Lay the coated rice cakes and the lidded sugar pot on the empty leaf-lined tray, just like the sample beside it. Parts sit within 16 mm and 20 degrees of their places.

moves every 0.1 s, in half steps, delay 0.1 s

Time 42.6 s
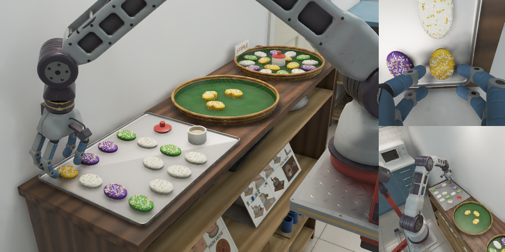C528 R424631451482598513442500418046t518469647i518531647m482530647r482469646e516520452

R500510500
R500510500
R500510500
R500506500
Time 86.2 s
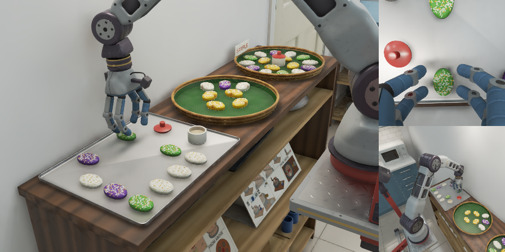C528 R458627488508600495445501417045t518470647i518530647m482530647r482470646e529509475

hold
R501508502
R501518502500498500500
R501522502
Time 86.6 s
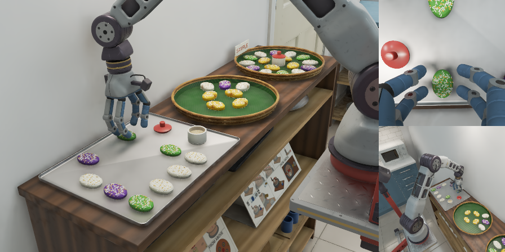C528 R458629488509599495445500417045t518470647i518530647m482530647r482470646e528510475

R500520500
R500516500
R500512500
R500506500
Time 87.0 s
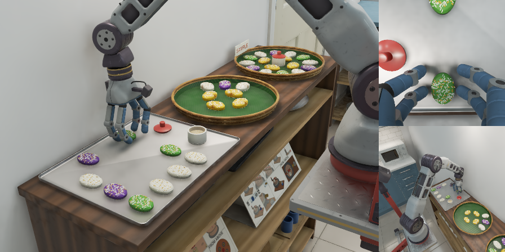C528 R458633488509599495446500416045t518470647i518530647m482530647r482470646e526511475

hold
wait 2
Rt500504500i500497500m500497500r500503500
Rt500506500i500495500m500495500r500505500
Rm500495500
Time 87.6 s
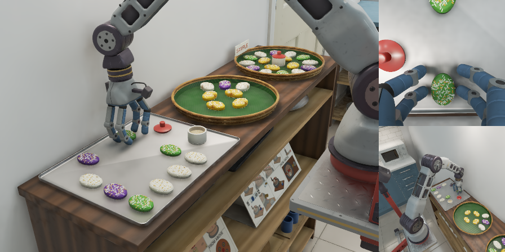C528 R458633488509599495445500416044t518471647i518530647m482530647r482470646e526512476

Rt500504500i500495500m500495500r500504500
Ri500498500m500498500r500501500
Ri500498500m500498500r500502500
R500494500m500498500r500502500
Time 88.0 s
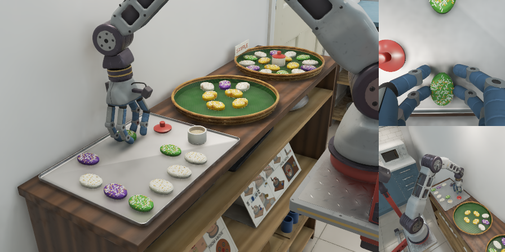C528 R458633488509599495445500416032t518477647i518524647m482525647r482475646e526512476

R500484500r500503500
R500470500i500499500m500497500
R500460500r500503500
R500456500
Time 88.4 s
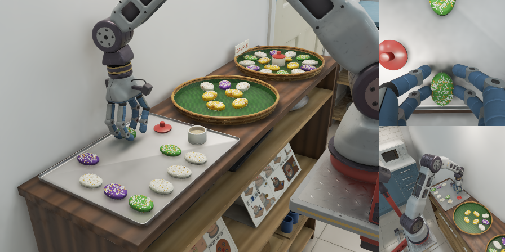C528 R458630488509599495445500416031t518477647i518524646m482524647r482476647e527511475

R500460500r500503500
R500472500
R500486500m500497499
hold
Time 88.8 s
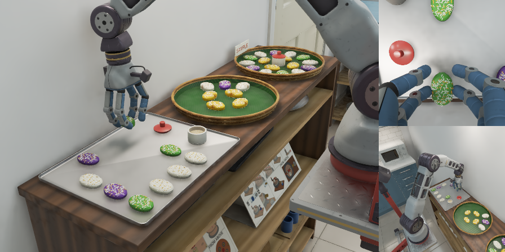C528 R458622489508600495445500416030t518477647i518523646m482524647r482477647e530507474

R500500500
hold
R505496506r500503499
R513488520
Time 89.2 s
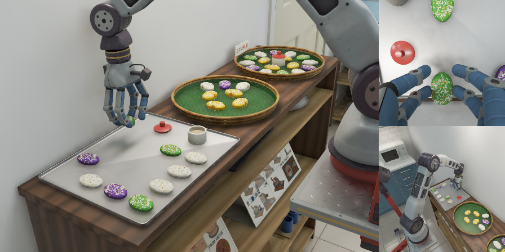C528 R458622489509599495446500416030t518477647i518523646m482523647r482477647e530507474

R526482540
R540484560
R550490577r500502499
R559496588m500498499
